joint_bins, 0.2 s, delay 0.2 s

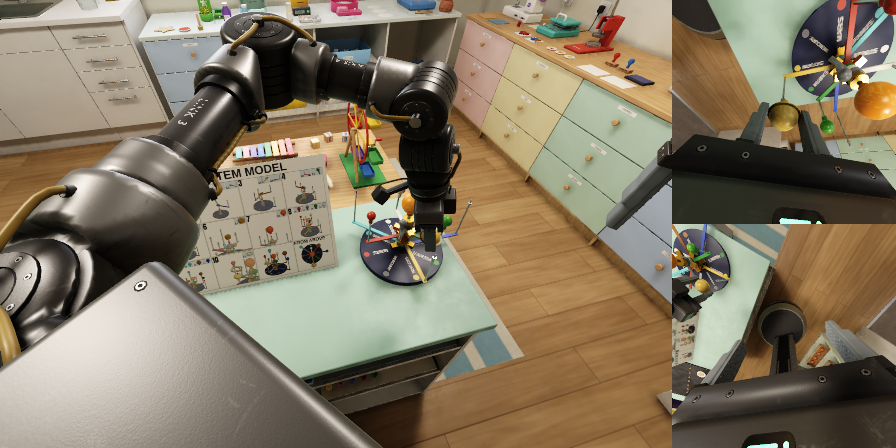R joints 156 9 -133 109 -41 52 -172, 442 -121 471, 0 0 -100, 0 -100 0, 110. L joints 99 26 -100 103 -68 3 102, 539 118 216, 11 -22 -97, 92 40 1, 42. Torso joints 748. Base. Head 36 48. Camera 115 45 682, 54 39 -74, 59 -81 0

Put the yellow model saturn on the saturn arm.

128 128 128 128 128 128 128 255 127 127 127 127 130 127 127 74 128 128 128 128 128 128
